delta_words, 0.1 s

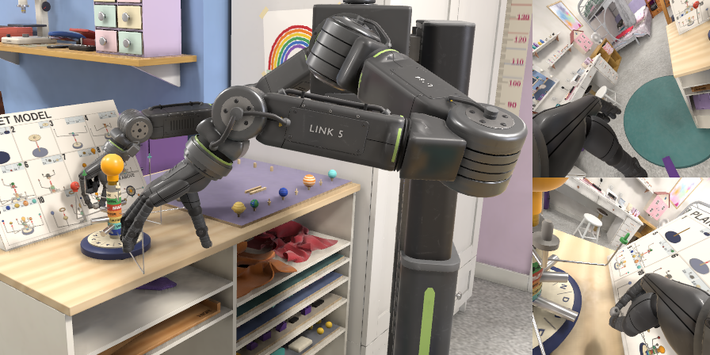R -387 457 1373, 2 100 -9, -97 -1 -25, 4, tips 12 27 104, 14 50 106, 6 38 54, -9 35 48, -18 35 44. L -124 309 777, 0 100 0, 100 0 3, 81, tips 13 10 103, 18 -89 104, 3 -90 105, -11 -90 102, -24 -88 86. Base. Camera 525, 1 27 96, 100 -2 0

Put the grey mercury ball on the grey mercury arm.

R left 8 up 38 away 12 tipaway 3 ccw 1 tipleft 1 close 4t501509498i501490497m500500500r500500500l500500500 L right 0 tipaway 0 B500500500
